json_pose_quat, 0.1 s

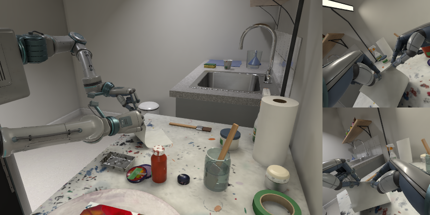R 479 304 133, -29 84 -45, 84 45 29, 0, tips 16 41 123, 17 54 121, 7 33 71, -8 29 65, -17 31 56. L 439 359 141, 53 9 -84, -78 -32 -53, 0, tips 14 -41 123, 19 -52 120, 7 -33 71, -8 -29 64, -17 -31 57. Camera 916 -322 476, -43 82 -37, 89 46 -2
{"right": {"position": [0.479, 0.304, 0.133], "rotation": [0.371, -0.373, -0.767, -0.367], "gripper": 0.000, "thumb": [0.016, 0.041, 0.123], "index": [0.017, 0.054, 0.121], "middle": [0.007, 0.033, 0.071], "ring": [-0.008, 0.029, 0.065], "little": [-0.017, 0.031, 0.056]}, "left": {"position": [0.439, 0.359, 0.141], "rotation": [0.199, -0.787, 0.549, -0.199], "gripper": 0.000, "thumb": [0.014, -0.041, 0.123], "index": [0.019, -0.052, 0.120], "middle": [0.007, -0.033, 0.071], "ring": [-0.008, -0.029, 0.064], "little": [-0.017, -0.031, 0.057]}}

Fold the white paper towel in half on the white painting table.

{"right": {"position": [0.495, 0.311, 0.152], "rotation": [0.374, -0.394, -0.761, -0.355], "thumb": [0.017, 0.057, 0.116], "index": [0.019, 0.043, 0.117], "middle": [0.007, 0.033, 0.070], "ring": [-0.008, 0.029, 0.063], "little": [-0.016, 0.031, 0.057]}, "left": {"position": [0.453, 0.368, 0.159], "rotation": [0.169, -0.790, 0.557, -0.191], "thumb": [0.017, -0.056, 0.117], "index": [0.019, -0.043, 0.117], "middle": [0.007, -0.033, 0.070], "ring": [-0.009, -0.029, 0.063], "little": [-0.017, -0.031, 0.058]}}
